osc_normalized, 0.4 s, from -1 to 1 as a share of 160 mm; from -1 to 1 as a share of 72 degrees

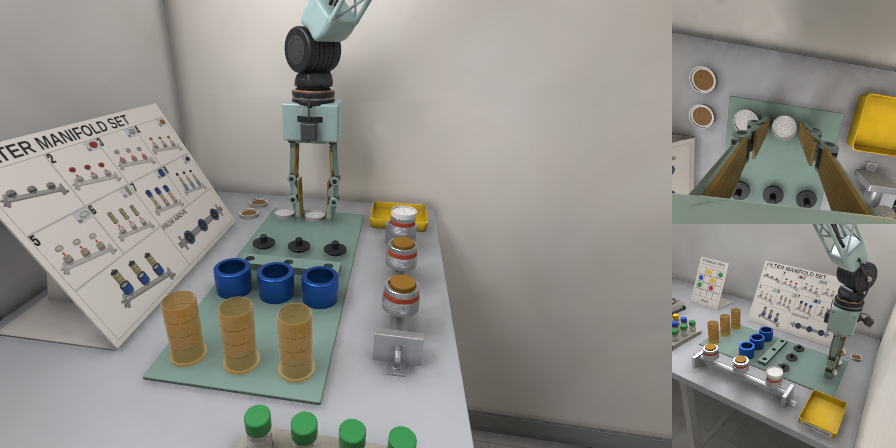R 751 -562 34, 0 0 -100, -100 -1 0, 60. Camera 581 267 389, 13 -90 -43, -99 -15 2

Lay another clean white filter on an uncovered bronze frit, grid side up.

[0.000, 0.000, 0.000, 0.000, 0.000, 0.000, 0.52]
